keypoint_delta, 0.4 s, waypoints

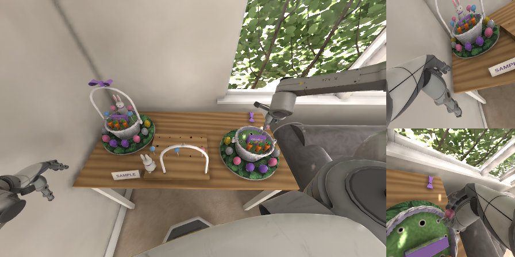R 394 519 473, -1 100 -3, 68 3 73, 23, tips 15 30 134, 26 69 136, 7 70 136, -11 45 66. L -542 536 185, 0 100 0, 30 0 -96, 104, tips 9 10 133, 25 -112 135, 6 -113 135, -11 -113 131. Base. Head -17 49. Camera 721, 0 75 66, 100 0 0

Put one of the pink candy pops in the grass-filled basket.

R500501500497500497503500504t500499500i500501500m500501500r500500500 L500500500501500500501499500 B500500500 E501500
